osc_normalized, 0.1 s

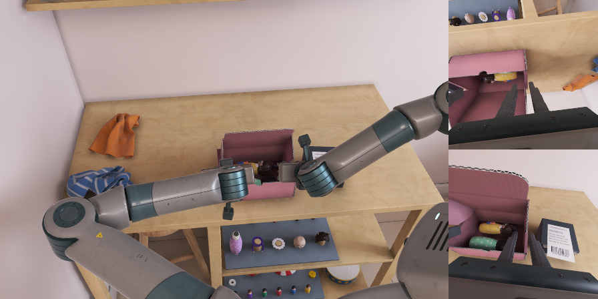R 621 65 913, 76 -1 -65, -4 -100 -4, 32. L 623 260 914, 75 -1 -66, -2 100 -4, 32. Base. Camera -142 328 1768, 70 -6 -71, -10 -99 -1

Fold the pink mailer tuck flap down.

[-0.061, -0.029, 0.024, -0.008, 0.015, 0.083, 0.09, -0.076, 0.038, 0.023, 0.011, 0.008, -0.055, 0.66, 0.000, 0.000, 0.000]
